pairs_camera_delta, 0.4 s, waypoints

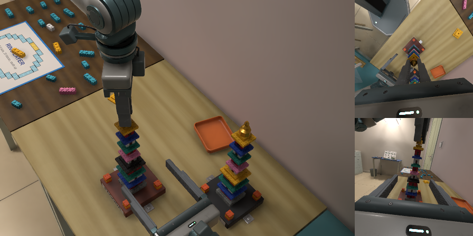R -63 135 911, -60 -61 51, 80 -45 41, 107. L -107 -6 847, -2 66 75, -1 -75 66, 23. Camera 1674, 2 -66 -75

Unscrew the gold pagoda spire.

R: position x=+0 y=+0 z=+0 rotation rx=+0.0 ry=+0.1 rz=-0.1 | L: position x=-2 y=-1 z=-2 rotation rx=+1.5 ry=-41.2 rz=-47.4 grip=-10
